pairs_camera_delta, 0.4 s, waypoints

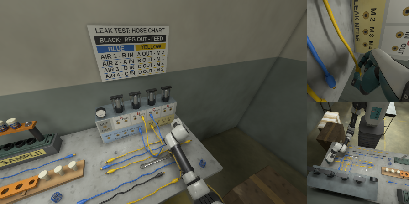R 198 189 809, 61 32 72, -56 -48 68, 4, tips 19 33 106, 18 59 109, 7 45 61, -10 42 55, -22 42 50. Base. Head -22 33. Camera 1498, 1 -83 -56

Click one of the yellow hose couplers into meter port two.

position x=-25 y=-35 z=-33 rotation rx=+1.2 ry=-21.8 rz=-14.2 grip=-4 thumb thumb_x=+2 thumb_y=+21 thumb_z=-13 index index_x=+5 index_y=-22 index_z=-17 middle middle_x=+0 middle_y=+0 middle_z=+0 ring ring_x=+0 ring_y=+1 ring_z=+1 little little_x=+0 little_y=+0 little_z=+0 | base forward=+0 left=+0 turn_left=+0.0
